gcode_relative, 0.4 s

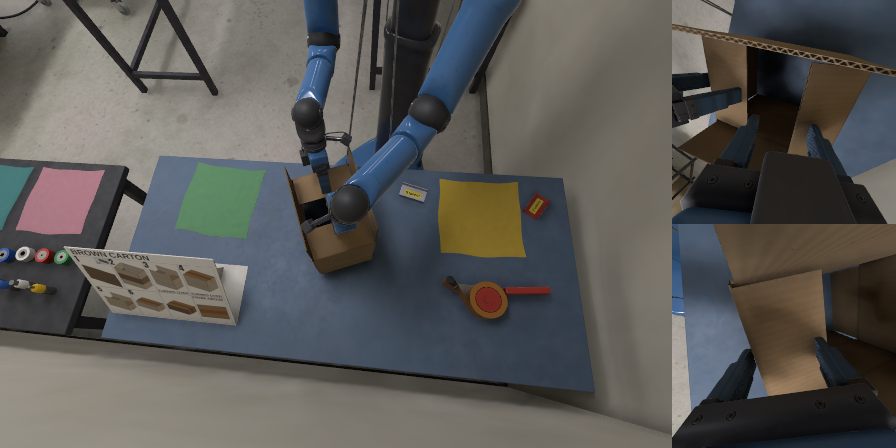R 447 -66 192, 27 22 -94, 73 59 34, 79. L 565 33 258, -15 -27 -95, 75 60 -29, 65. Base. Camera 833 208 1067, -29 -19 -94, -41 91 -6

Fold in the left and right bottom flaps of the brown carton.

T1 G91 G1 X0.0 Y0.0 Z0.0 A0.0 B0.0 C0.0 S78.7
T2 G91 G1 X-5.0 Y-3.8 Z-7.8 A0.0 B0.0 C0.0 S64.8
